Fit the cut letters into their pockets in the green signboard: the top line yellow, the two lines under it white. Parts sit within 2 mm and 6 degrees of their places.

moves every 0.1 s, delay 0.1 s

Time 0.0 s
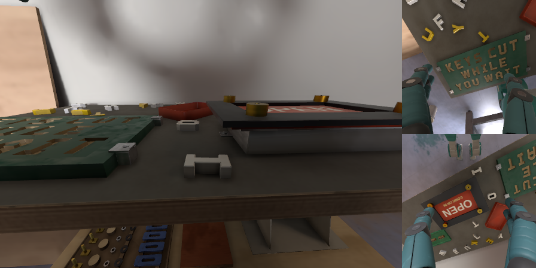C520 R516453296500600500406500534126t500425646i512574647m488574647e583412265 L407462328500600500594500467126t500575645i512426647m488426647e379420261

hold
R500496500e500509509 L500496500
R500488499501500500500e499519520 L500488499e498492500
R500481500e496519523 L500481499501500500500e496486500
R500478500e492512519 L500479500e496483501
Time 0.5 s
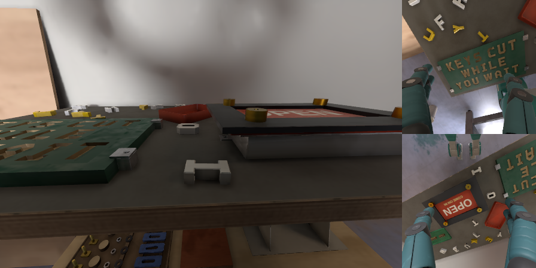C520 R514459293500600501406500533126t500425646i512574647m488574647e581424267 L405468325500600500594500467126t500575645i512426647m488426647e377427259

R500482501e492508514 L500482500e496483503
R501491501e495505508 L500490501499500500500e497489504
R501499502e498502503 L500498501
R501502501499500500500e499504502 L500502501
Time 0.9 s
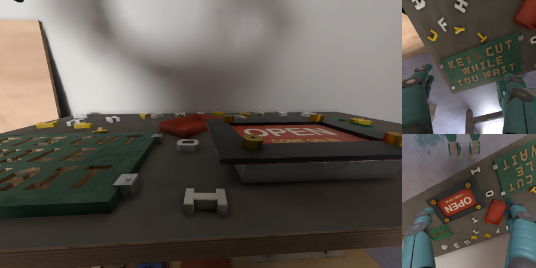C521 R515457293500600501406500533126t500425646i512574647m488574647e580433273 L406465325500600500594500467126t500575645i512426647m488426647e376425260

R500500500e499502501 L500500500
Re499499500
hold
B500501500
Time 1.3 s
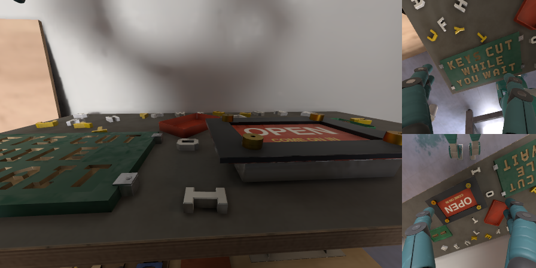C521 R515457294500600500406500533126t500425646i512574647m488574647e580433274 L406465326500600500594500467126t500575645i512426647m488426647e376425260

B499504500
B498508500
B496512499
B495516499
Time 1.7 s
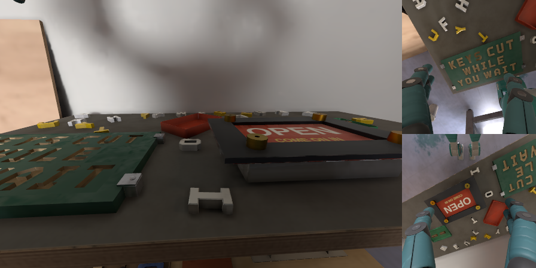C520 R516459292500600500406500534126t500425646i512574647m488574647e581435273 L407467325500600500594500467126t500575645i512426647m488426647e377427259

B494521499
B493524499
B492527499
B491530499
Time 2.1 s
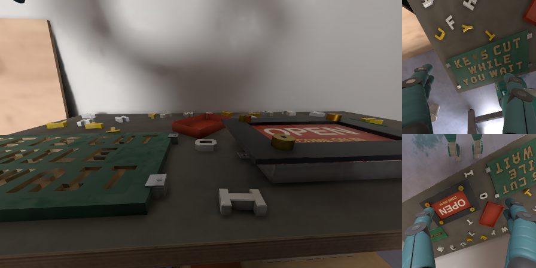C521 R515455292500600500406500534126t500425646i512574647m488574647e581431272 L406463324500600500594500467126t500575645i512426647m488426647e378423258

B490533498
B489535498
B489537498
B489538498
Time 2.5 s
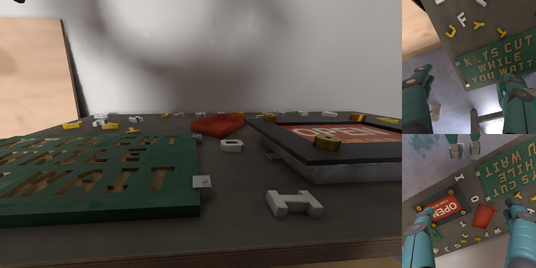C521 R517461292500600500406500534126t500425646i512574647m488574647e583438272 L408470324500600500594500467126t500575645i512426647m488426647e380430259

B489538498
B489538499
B489537499
B489536498
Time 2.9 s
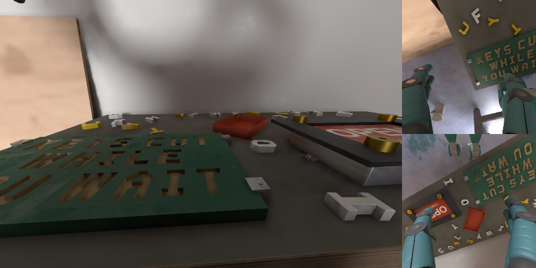C519 R515456294500600500406500533126t500425646i512574647m488574647e581432274 L406464326500600500594500467126t500575645i512426647m488426647e378424260

B490535498
B490533498
B491530499
B492527499
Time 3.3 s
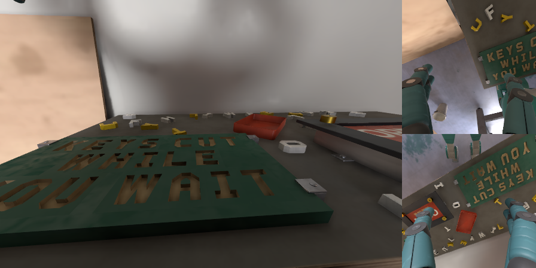C519 R513455295500600500406500534126t500425646i512574647m488574647e579432275 L404464327500600500594500466126t500575645i512426647m488426647e376424261

B493524499
B494521499
B495517499
B496513499
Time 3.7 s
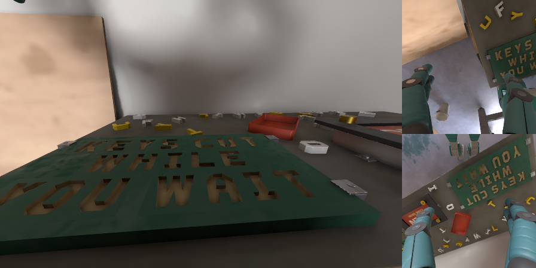C520 R514457295500600500406500534126t500425646i512574647m488574647e579433274 L405465327500600500594500466126t500575645i512426647m488426647e376425262

B497508500
B499504500
hold
hold
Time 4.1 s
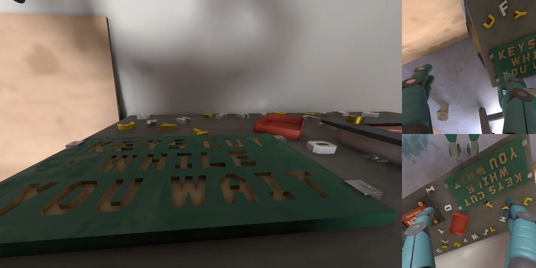C520 R517457291500600500406500533126t500425646i512574647m488574647e581433271 L407465322500600500594500467126t500575645i512426647m488426647e378425256

hold
hold
R504501500 L501503501500498500500t500498500i500502500m500502500
R510503500e512496493 L505507504500496500500t500490500i500510500m500510500
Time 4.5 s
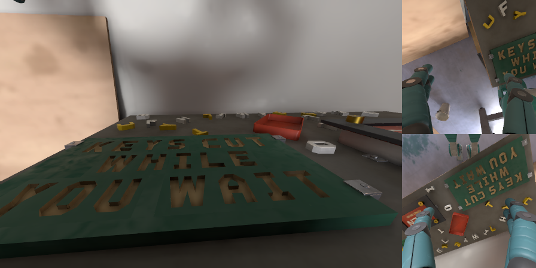C520 R517457291500600500406500533126t500425646i512574647m488574647e581433271 L407465322500600500595500468126t500575645i512426647m488426647e378425256

R525508499e526491484 L512518510500489500500t500488500i500512500m500512500
R541511498e541489473 L519529516500482500500t500489500i500511500m500511500
R555515495e551488461 L525539522500476500500t500492500i500511500m500511500
R561517492e552490453 L529545525500472499500t500494500i500511500m500511500
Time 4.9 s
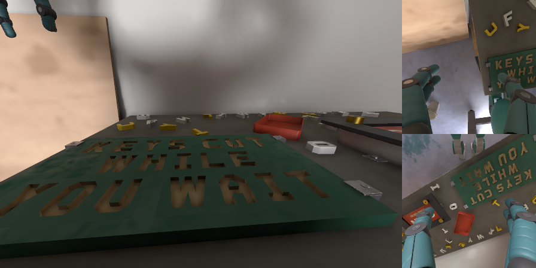C520 R527460290500600500406500533126t500425646i512574647m488574647e592431265 L412473326499600500599500483108t500563646i512438647m488438647e378427261

R557517489e545499457 L528544524500472499500t500495500i500511500m500511500
R551515488e537509464 L525540522500474500500t500494500i500511500m500511500e497566547
R551515487e535514464 L525539523501474500500t500493500i500511500m500511500e505565544
R557517483499500499500e535516458 L531543525501473500500t500492500i500510500m500510500
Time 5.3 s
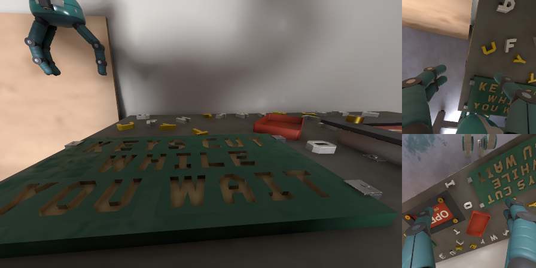C520 R554468286499600500406499533126t500425646i512574647m488574647e612430246 L424493338500600499596500527086t500555646i512452647m488452647e377447280

R560517477 L530544524500472500500t500492500i500504500m500504500
R560518473 L526540521500475500500t500491500i500503500m500503500
R558517471500500499500 L519529516500481500500t500491500
R556518468 L511517509500489500500t500498499i500506499m500506499
